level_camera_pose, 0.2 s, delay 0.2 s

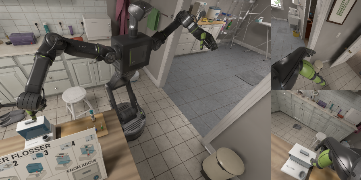R -484 572 373, -22 97 -13, -47 1 88, 18, tips 15 24 125, 15 70 126, 6 43 73, -9 40 66, -21 39 59. L 498 304 757, 21 62 -76, -96 -3 -29, 96, tips 15 12 123, 21 -106 124, 4 -106 125, -13 -107 122, -28 -104 102. Base. Camera 781, 5 69 73, 100 -8 0
R379643343478597487453501588018t500500500i500500500m500500500r500500500l500500500 L625576439521562424404497471096t500500500i500500500m500500500r500500500l500500500 B500500500

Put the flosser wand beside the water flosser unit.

R400644354478595478434502575017i500499500
